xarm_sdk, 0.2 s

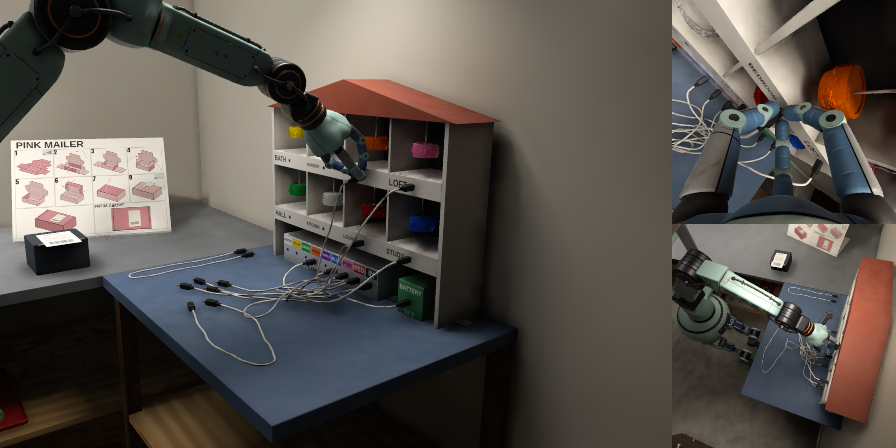R 725 -54 274, 73 -1 -69, 34 -87 36, 10, tips 0 -15 148, 7 3 143, -15 6 146. Base. Camera -17 -975 454, 58 78 -24, 80 -59 1
arm.set_servo_cartesian([725.1, -53.7, 274.0, 152.2, -39.0, 39.4])
arm.set_gripper_position(61)
arm.move_thumb(0.0, -14.8, 148.1)
arm.move_index(7.1, 3.3, 143.1)
arm.move_middle(-15.3, 6.1, 146.4)
base.move(0.0, 0.0, 0.0)

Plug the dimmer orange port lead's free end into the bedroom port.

arm.set_servo_cartesian([725.1, -53.7, 272.0, 152.4, -38.8, 39.4])
arm.set_gripper_position(148)
arm.move_thumb(0.0, -21.8, 147.1)
arm.move_index(18.1, 10.3, 146.1)
arm.move_middle(-20.3, 10.1, 146.4)
base.move(-0.3, 0.0, 0.0)
